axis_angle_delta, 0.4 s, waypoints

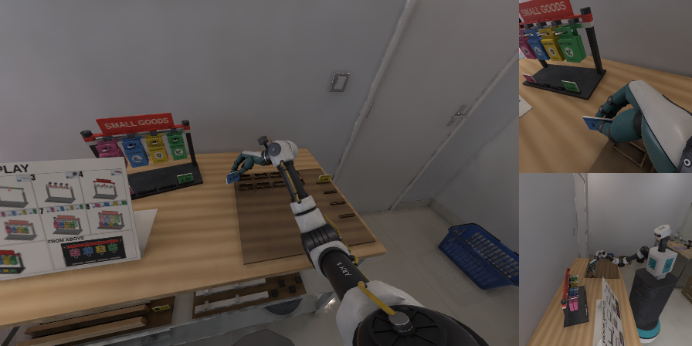R 632 -266 102, 3 72 -70, 100 -2 3, 0, tips 15 39 124, 23 52 125, 6 53 125, -10 43 56, -22 42 51. Base. Head -31 33. Camera 128 -50 539, 65 -43 -62, -51 -86 6

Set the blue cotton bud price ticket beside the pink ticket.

position: 5.9 14.3 0.6; rotation: -0.16 0.19 -0.97 1.7; thumb: 0.1 1.3 -0.4; index: -0.2 -0.7 -0.3; middle: 0.0 -0.6 -0.3; ring: 0.0 0.0 0.0; little: 0.0 0.0 0.0
base: 0.0 0.0 0.0
